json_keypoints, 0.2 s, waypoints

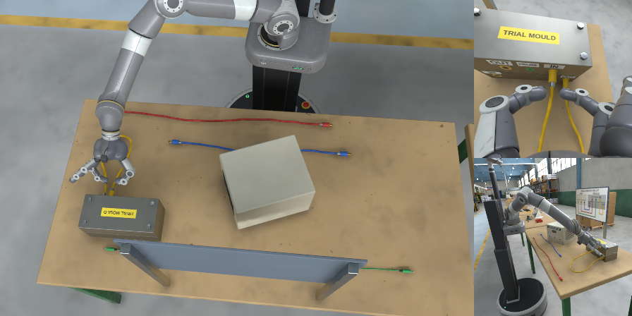R 671 -486 965, 66 0 -75, 10 -99 9, 22, tips 0 -24 157, 30 125 157, 0 22 160, -30 118 163. Base. Camera 1115 97 2408, -39 -11 -91, -19 98 -3
{"arm": {"points": [591.3, -485.8, 1054.4, 668.9, -465.5, 962.8, 672.9, -507.2, 966.6], "thumb": [0.0, -23.6, 157.5], "index": [30.3, 124.6, 156.9], "middle": [0.0, 21.8, 159.8], "ring": [-30.3, 117.6, 163.1]}, "base": [0.0, 0.0, 0.000]}

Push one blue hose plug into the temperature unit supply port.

{"arm": {"points": [583.8, -468.8, 1080.2, 659.8, -449.0, 987.0, 664.4, -490.8, 991.5], "thumb": [0.0, -24.2, 157.4], "index": [30.3, 124.3, 157.0], "middle": [0.0, 22.2, 159.8], "ring": [-30.3, 121.0, 159.8]}, "base": [-0.1, 0.0, -0.001]}
